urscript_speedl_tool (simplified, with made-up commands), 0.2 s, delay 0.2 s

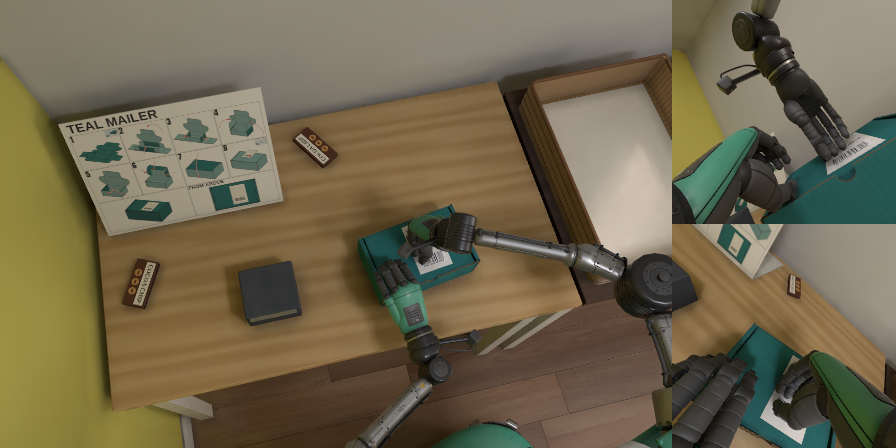R 179 1224 416, 3 96 -29, -36 28 89, 8, tips 15 35 124, 21 57 125, 4 58 125, -12 60 122, -27 62 109. L 126 1215 375, -30 55 78, 20 83 -51, 23, tips 16 -29 124, 21 -66 125, 4 -66 125, -13 -66 121, -27 -69 110. Base. Camera 2121, 0 93 37, 100 0 0

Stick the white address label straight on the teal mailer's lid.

right: speedl(in_tool([-0.006, 0.095, -0.028, 0.00, 0.00, 0.00]), a=5)
right: rq_move(220)
right: set_thumb([0.000, 0.000, 0.000])
right: set_index([0.001, 0.010, 0.007])
right: set_middle([0.000, 0.000, 0.000])
right: set_ring([0.000, 0.000, 0.000])
right: set_little([0.000, 0.000, 0.000])
left: speedl(in_tool([0.000, 0.000, 0.000, 0.00, 0.00, 0.00]), a=5)
left: rq_move(161)
left: set_thumb([0.000, 0.000, 0.000])
left: set_index([0.000, 0.000, 0.000])
left: set_middle([0.000, 0.000, 0.000])
left: set_ring([0.000, 0.000, 0.000])
left: set_little([0.000, 0.000, 0.000])
set_base([0.000, 0.000, 0.00])
